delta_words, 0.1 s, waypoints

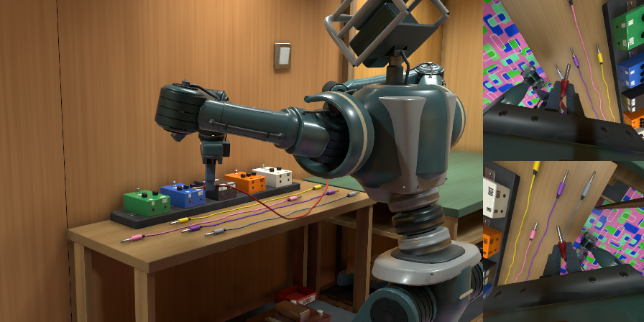R 267 330 1827, -4 100 9, 99 5 -12, 12. L -77 330 1483, -5 99 15, -12 -16 98, 12. Base. Camera 465, 0 18 98, 100 -1 0

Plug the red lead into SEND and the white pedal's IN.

R left 1 down 3 away 17 ccw 13 tipleft 1 close 12 L right 35 down 3 away 54 tipaway 4 cw 12 close 12 B500500500
